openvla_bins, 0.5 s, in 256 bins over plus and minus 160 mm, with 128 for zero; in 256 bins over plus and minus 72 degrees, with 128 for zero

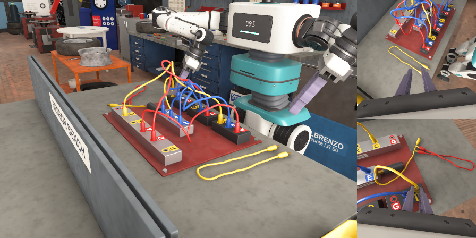R -15 -119 1255, -45 82 34, -4 -40 91, 15. L 319 -33 795, -45 73 52, 37 -37 85, 30. Base. Camera 1342, 1 -91 -41

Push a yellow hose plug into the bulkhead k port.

131 120 125 128 128 128 51 128 128 128 128 128 128 60 128 128 128
